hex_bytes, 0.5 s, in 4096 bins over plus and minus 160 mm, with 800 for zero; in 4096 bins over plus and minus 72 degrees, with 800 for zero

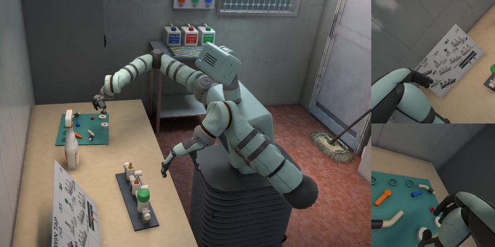R -329 851 1511, 1 100 0, -69 1 72, 19, tips 14 18 91, 14 61 92, 5 37 62. L 40 643 843, 1 100 0, 96 -1 28, 81, tips 13 10 103, 18 -89 104, 3 -90 105. Base. Camera 973, 4 50 86, 100 -8 0

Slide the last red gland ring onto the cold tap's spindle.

678D4A8BC8067FB9B4C478008008008008008008008008008058007FE800800800000800800800800800800800800800800800800
